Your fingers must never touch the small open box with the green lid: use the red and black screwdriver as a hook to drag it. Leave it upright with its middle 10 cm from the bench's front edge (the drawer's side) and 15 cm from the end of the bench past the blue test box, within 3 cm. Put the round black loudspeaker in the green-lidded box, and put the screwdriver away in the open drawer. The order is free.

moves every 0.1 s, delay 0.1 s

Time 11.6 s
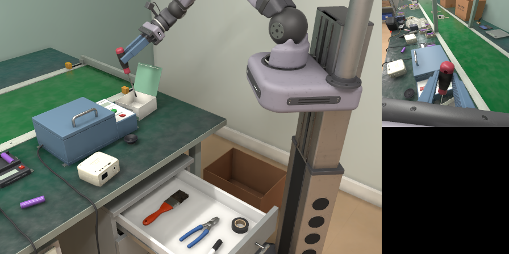C531 R436628576426554461459510591033e527541559

hold
hold
R501507499
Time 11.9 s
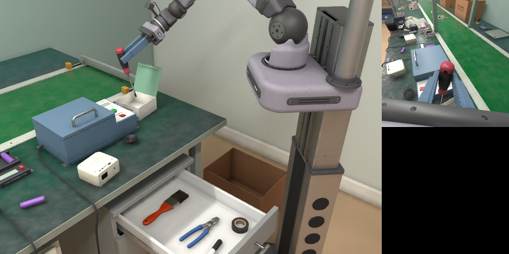C531 R436628576426555461459510591033e527541559

R501516499
R500526500
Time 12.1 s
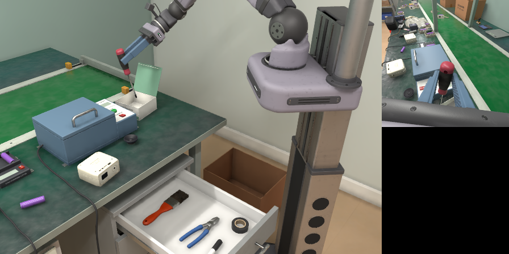C531 R436630576426555461459510591033e527542559

R500532500
R503534499
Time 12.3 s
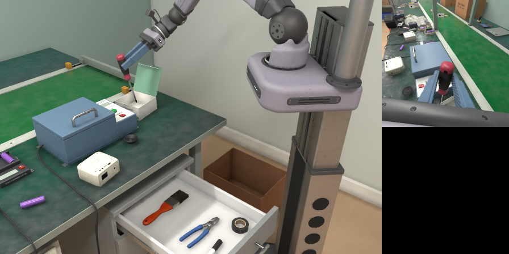C531 R436636576426555461459510591033e526545561

R506530498
R513519497
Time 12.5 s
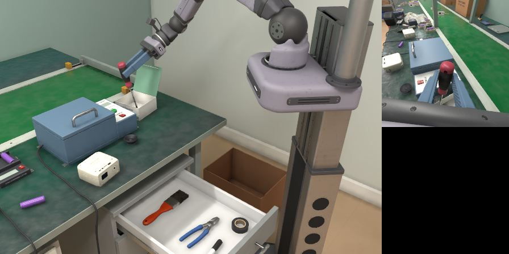C531 R437643576426554461459510591033e524550563

R519509496
R523502495
